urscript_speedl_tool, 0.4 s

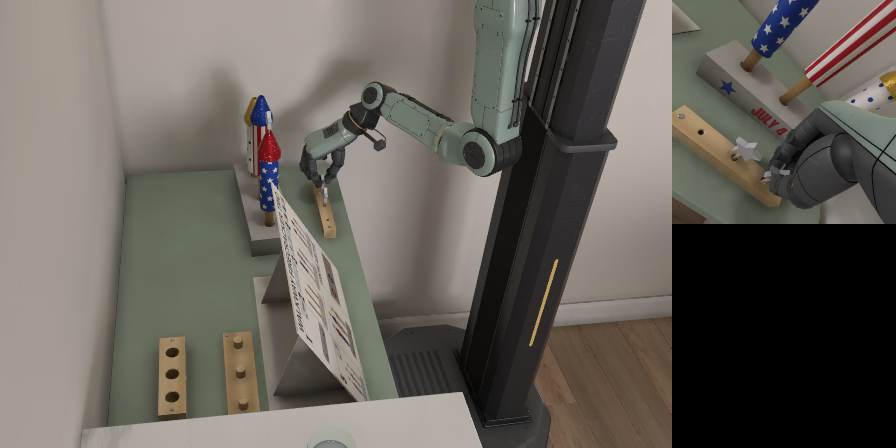R 23 1124 1582, -4 99 15, -99 -1 -16, 4, tips 19 43 149, 31 65 151, 8 67 150, -13 49 73. Base. Camera 1195, 3 63 78, 100 -5 0

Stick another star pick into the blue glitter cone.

speedl(in_tool([-0.016, 0.012, -0.077, 0.00, 0.00, 0.00]), a=5)
rq_move(255)
set_thumb([0.000, 0.000, 0.000])
set_index([0.000, 0.000, 0.000])
set_middle([0.000, 0.000, 0.000])
set_ring([0.000, 0.003, -0.007])
set_base([0.000, 0.000, 0.000])
